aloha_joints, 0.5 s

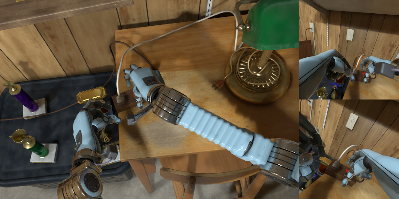R joints 43 8 -5 82 -15 -72 51, 705 -158 37, 10 18 -98, 87 -50 -1, 64, tips 16 49 128, 26 129 127, 6 129 127, -9 63 71, -20 61 63. L joints 48 13 -10 72 54 -52 20, 688 -48 99, -19 -72 -67, -97 26 0, 11, tips 17 -64 127, 16 -113 127, 7 -69 81, -9 -63 72, -20 -61 62. Torso joints 313. Camera 366 89 794, 34 -30 -89, -76 -64 -8
[0.838, 0.234, -0.177, 1.257, 0.945, -0.900, 0.352, 0.10, 0.017, -0.064, 0.127, 0.016, -0.113, 0.127, 0.007, -0.069, 0.081, -0.009, -0.063, 0.072, -0.020, -0.061, 0.062, 0.743, 0.138, -0.089, 1.430, -0.265, -1.265, 0.898, 0.59, 0.016, 0.049, 0.128, 0.026, 0.129, 0.127, 0.006, 0.129, 0.127, -0.009, 0.063, 0.071, -0.020, 0.061, 0.063, 0.313]

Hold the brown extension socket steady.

[0.838, 0.233, -0.177, 1.256, 0.946, -0.900, 0.351, 0.09, 0.016, -0.064, 0.127, 0.016, -0.114, 0.127, 0.007, -0.069, 0.082, -0.009, -0.063, 0.072, -0.020, -0.061, 0.062, 0.755, 0.183, -0.179, 1.364, -0.234, -1.225, 0.998, 0.52, 0.015, 0.052, 0.128, 0.026, 0.127, 0.127, 0.007, 0.126, 0.127, -0.010, 0.063, 0.072, -0.020, 0.061, 0.063, 0.313]
